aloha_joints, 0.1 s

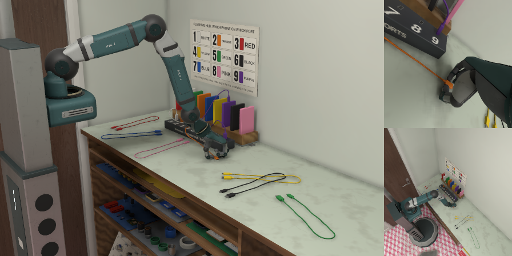R joints 21 65 99 -20 0, 595 -191 -5, -1 0 -100, 93 -36 -1, 7, tips 18 31 106, 18 62 107, 6 44 74. Torso joints 742. Base. Camera -550 -1573 732, 56 76 -32, 80 -60 -1
[0.369, 1.133, 1.729, -0.353, -0.002, 0.07, 0.018, 0.031, 0.106, 0.018, 0.062, 0.107, 0.006, 0.044, 0.074, 0.742, 0.000, 0.000, 0.000]

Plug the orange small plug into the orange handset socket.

[0.367, 1.141, 1.723, -0.350, -0.002, 0.01, 0.018, 0.036, 0.106, 0.018, 0.058, 0.108, 0.006, 0.044, 0.074, 0.741, 0.000, 0.000, 0.000]
